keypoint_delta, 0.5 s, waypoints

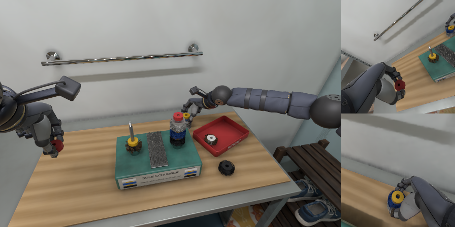R 74 515 659, -42 90 -8, -19 0 98, 49, tips 16 14 124, 24 78 125, 7 80 125, -10 43 56, -22 42 51. L -252 292 275, 0 100 0, 35 0 -94, 25, tips 16 -26 124, 24 -66 125, 6 -66 125, -10 -43 56, -22 -42 51. Base. Camera 576, 0 60 80, 100 0 0

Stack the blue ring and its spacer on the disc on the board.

R498475498504499485498499516t500492500i500509500m500507500r500496504l501497503 L500500500495500514505500486t501486496i499507499m500507498r500500500l500500500 B500500500
